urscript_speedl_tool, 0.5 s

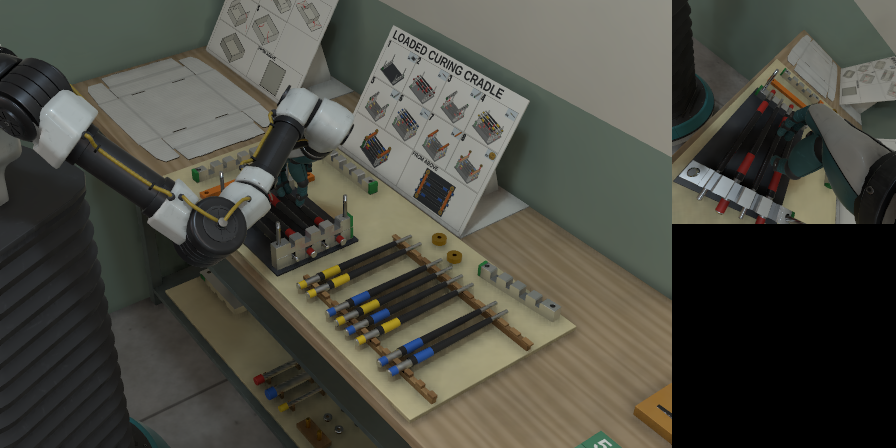R -90 1035 1508, 0 100 -3, -61 2 79, 33, tips 15 23 124, 23 71 125, 6 71 125, -10 41 66, -21 39 60. Base. Camera 1138, 0 59 81, 100 0 0

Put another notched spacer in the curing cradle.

speedl(in_tool([-0.020, 0.222, -0.008, -0.02, 0.00, 0.03]), a=5)
rq_move(168)
set_thumb([0.000, 0.000, 0.000])
set_index([0.000, 0.000, 0.000])
set_middle([0.000, 0.000, 0.000])
set_ring([0.000, 0.000, 0.000])
set_little([0.000, 0.000, 0.000])
set_base([0.000, 0.000, 0.000])
